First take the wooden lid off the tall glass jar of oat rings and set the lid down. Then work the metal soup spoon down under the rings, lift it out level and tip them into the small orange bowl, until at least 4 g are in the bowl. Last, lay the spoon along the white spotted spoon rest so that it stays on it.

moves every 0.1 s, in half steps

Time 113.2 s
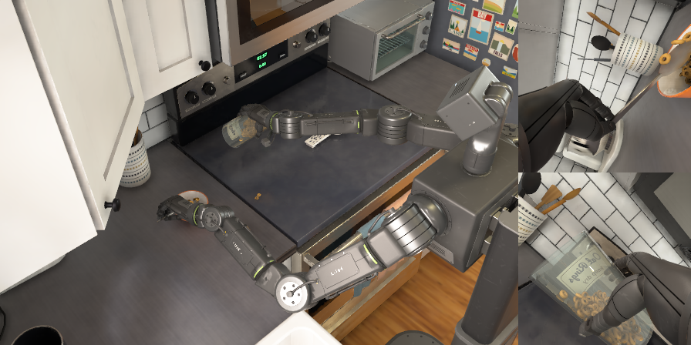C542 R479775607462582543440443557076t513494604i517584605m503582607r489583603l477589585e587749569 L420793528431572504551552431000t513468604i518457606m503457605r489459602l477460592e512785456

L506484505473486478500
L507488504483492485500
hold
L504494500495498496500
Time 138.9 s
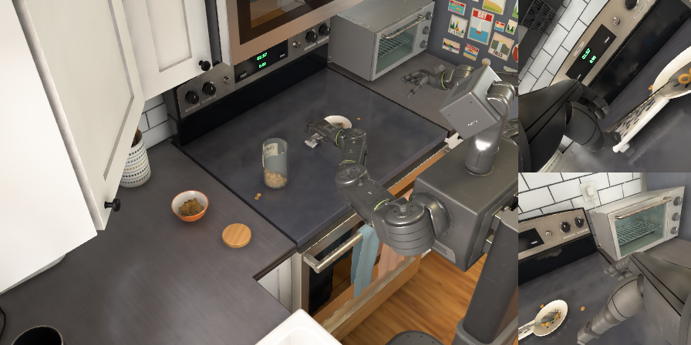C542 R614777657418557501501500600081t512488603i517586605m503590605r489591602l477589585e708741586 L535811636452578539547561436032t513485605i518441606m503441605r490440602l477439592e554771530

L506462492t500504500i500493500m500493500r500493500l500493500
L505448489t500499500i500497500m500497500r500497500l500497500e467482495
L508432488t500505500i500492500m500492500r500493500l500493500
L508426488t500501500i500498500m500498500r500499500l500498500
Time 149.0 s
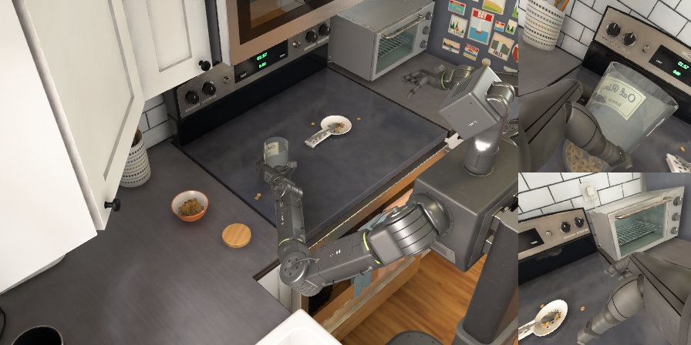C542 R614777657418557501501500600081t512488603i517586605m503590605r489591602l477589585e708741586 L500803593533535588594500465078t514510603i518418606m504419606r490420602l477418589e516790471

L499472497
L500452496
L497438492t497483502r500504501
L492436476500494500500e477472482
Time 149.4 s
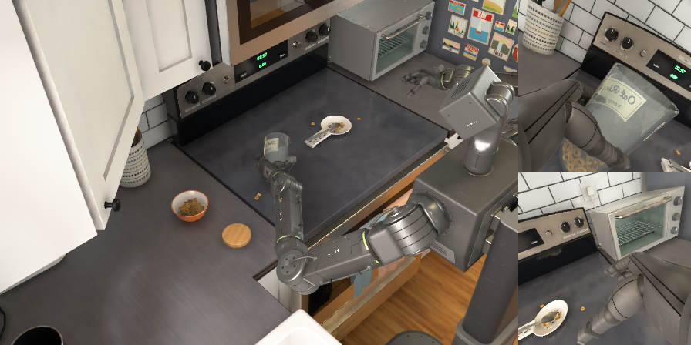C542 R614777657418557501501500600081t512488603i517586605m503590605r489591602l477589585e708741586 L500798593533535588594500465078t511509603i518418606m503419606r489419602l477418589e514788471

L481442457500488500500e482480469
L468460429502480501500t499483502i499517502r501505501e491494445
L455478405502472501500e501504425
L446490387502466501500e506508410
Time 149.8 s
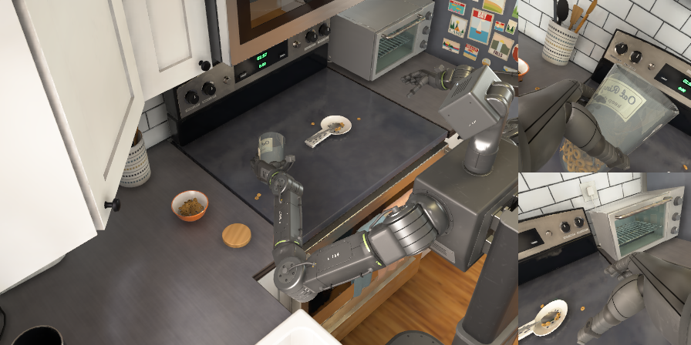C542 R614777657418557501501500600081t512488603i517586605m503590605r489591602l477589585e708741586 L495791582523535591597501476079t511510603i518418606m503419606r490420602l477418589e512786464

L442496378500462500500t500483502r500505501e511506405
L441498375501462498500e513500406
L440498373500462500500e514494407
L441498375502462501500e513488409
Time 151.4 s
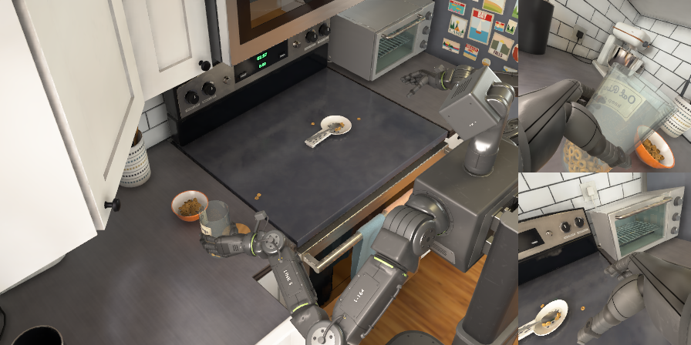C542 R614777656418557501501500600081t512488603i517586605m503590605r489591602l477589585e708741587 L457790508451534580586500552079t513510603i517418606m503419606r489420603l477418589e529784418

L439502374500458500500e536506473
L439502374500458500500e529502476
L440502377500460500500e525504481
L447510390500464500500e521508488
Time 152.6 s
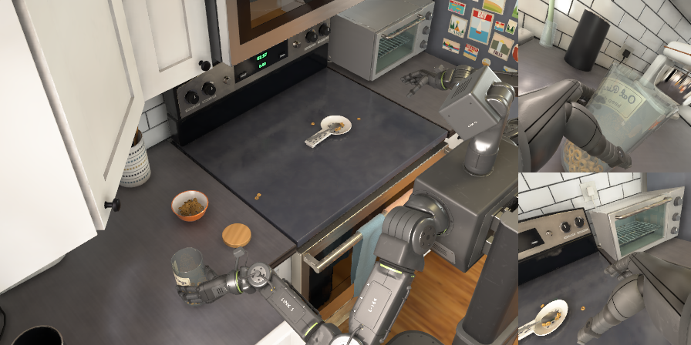C542 R614777656418557501501500600081t512488603i517586605m503590605r489591602l477589585e708741587 L442803479429534561565500576079t513510603i517418606m504420607r489420603l477418589e541793417

L501506498e501504503
Le499502502
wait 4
L503498499
hold
hold
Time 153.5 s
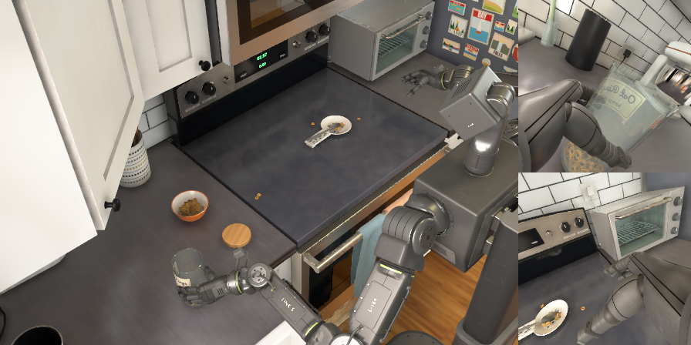C542 R614777656418557501501500600081t512488603i517586605m503590605r489591602l477589585e708741587 L442803479428534561565500576079t513510603i517418606m504420607r489420603l477418589e541793417

L503498499
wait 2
L503500499
L501502498t498486502i500513502m500505500r501503500
Lt499495501i500504501m500502500r500501500
L501502498t500501500i500499500m500499500r500499500
Lt500501500m500499500r500499500l500499499
Lt500502500i499500500m500498500r500498500l500498499
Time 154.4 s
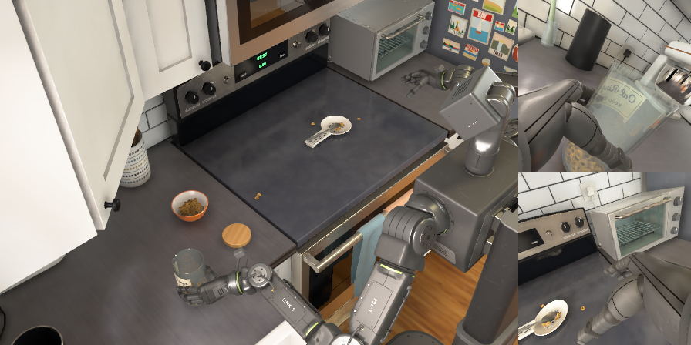C542 R614777656418557501501500600081t512488603i517586605m503590605r489591602l477589585e708741587 L442804479428534561565500576081t513513602i518415606m504418607r489419603l477418589e541794418

Lt500501500i500499500m500498500r500497500l500497498
Lt500503499i500495498m500494499r500493500l499493496
Lt500506496i500487492m500487495r500486496l499488492
Lt500511492i500480486m500482491r500485494l499484488
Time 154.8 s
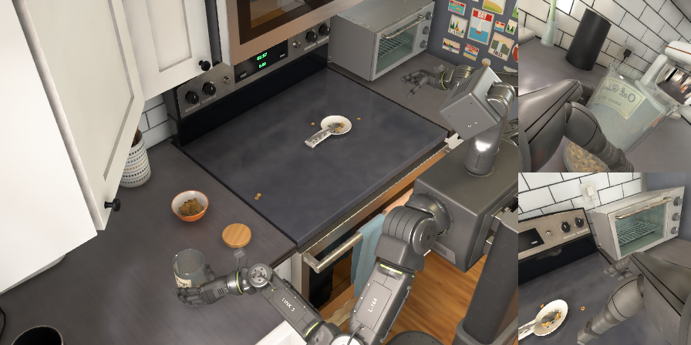C542 R614777656418557501501500600081t512488603i517586605m503590605r489591602l477589585e708741587 L442804479428534561565500576081t513520599i517407602m504408604r489408601l477411585e541794418

Lt501513490i500481486m500487493r500486492l499487490
Lt498507495i500491494m500489493
Lt498501499r500492495
Lt499499501i500502502l499497497
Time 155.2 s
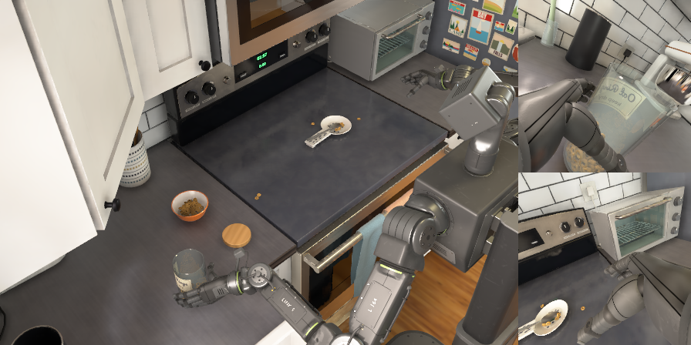C542 R614777656418557501501500600081t512488603i517586605m503590605r489591602l477589585e708741587 L442804479428534561565500576081t511528594i517394593m504395596r489396593l476402578e541794418

Lt499499500r500497498l499497497
Lt501500499i500499500m500499499r500498498l499495495
L508496493i500499500m500499499
L519492485t501502498i500498498m500497497r500497497l499496496
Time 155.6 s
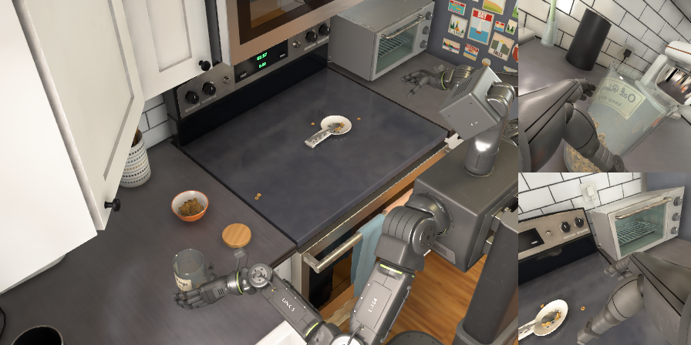C542 R614777656418557501501500600081t512488603i517586605m503590605r489591602l477589585e708741587 L442804479428534561565500576081t512527593i517394593m504394595r489393591l475398574e541794417

L531488473t501502498l499498497
L541482462t501502498i500498498l499498498e535484461
L545472458498500499500t500502498i500498498m500498498r500498499l499498498e534474454
L545458458495500496500m500499499
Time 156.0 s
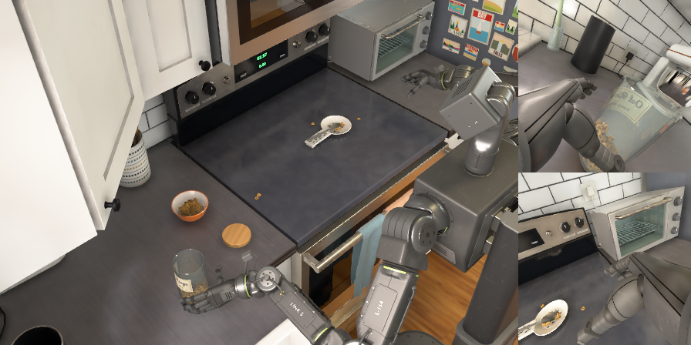C542 R614777656418557501501500600081t512488603i517586605m503590605r489591602l477589585e708741587 L448801474428535561565500576081t513530590i518392591m504391592r489390589l474396571e546792412

L543438461490500488500t500501499
L539420466485500481500
L537406469482500478500e481426453
L534402472480500477500e475426461
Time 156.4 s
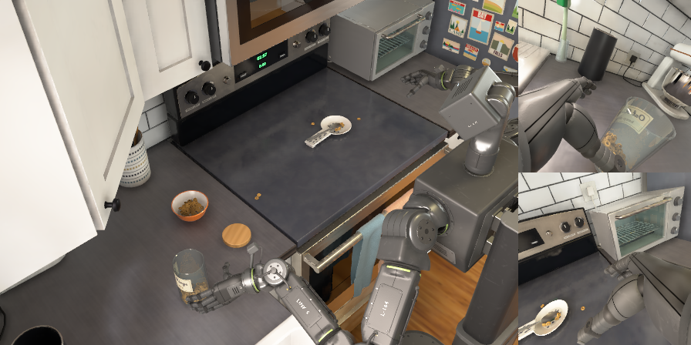C542 R614777656418557501501500600081t512488603i517586605m503590605r489591602l477589585e708741587 L454789468432545558564500577081t513530590i518391590m504390592r489390589l474395571e547784405

L530412479481502480500e476438471
L526430484484502483500e483456480
L518454491e487472489
L510474494
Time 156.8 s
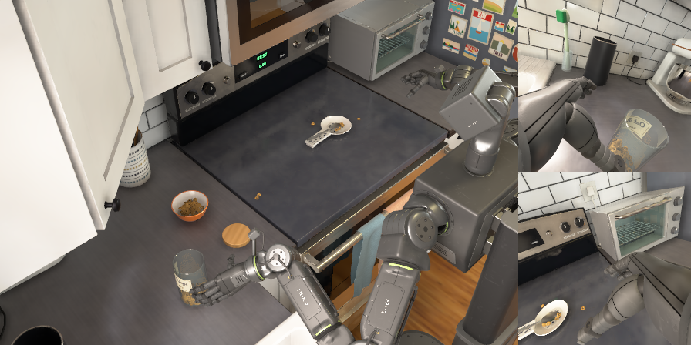C542 R614777656418557501501500600081t512488603i517586605m503590605r489591602l477589585e708741587 L458779466436555554565500576081t513530590i518391590m504390592r489390589l474395571e544776401

hold
hold
hold
hold
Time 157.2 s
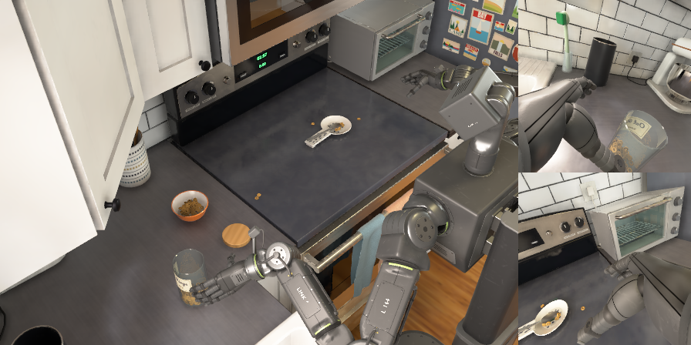C542 R614777656418557501501500600081t512488603i517586605m503590605r489591602l477589585e708741587 L458779466437556554565500576081t513530590i518391590m504390592r489390589l474395571e544775401

hold
hold
hold
hold
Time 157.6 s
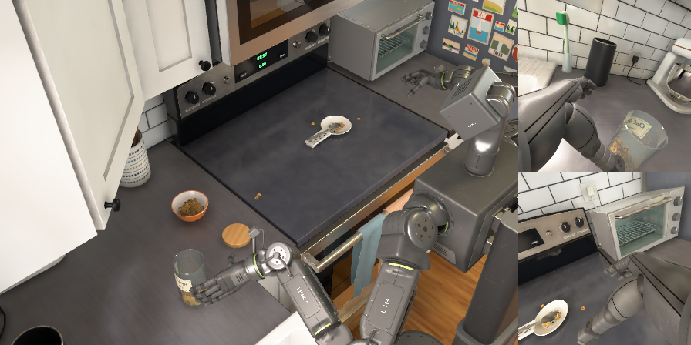C542 R614777656418557501501500600081t512488603i517586605m503590605r489591602l477589585e708741587 L458779466437556554565500576081t513530590i518391590m504390592r489390589l474395571e544775401

hold
hold
hold
hold
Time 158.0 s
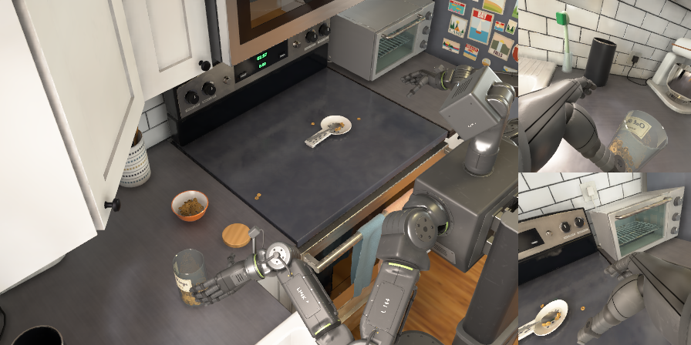C542 R614777656418557501501500600081t512488603i517586605m503590605r489591602l477589585e708741587 L458779466437556554565500576081t513530590i518391590m504390592r489390589l474395571e544775401

done
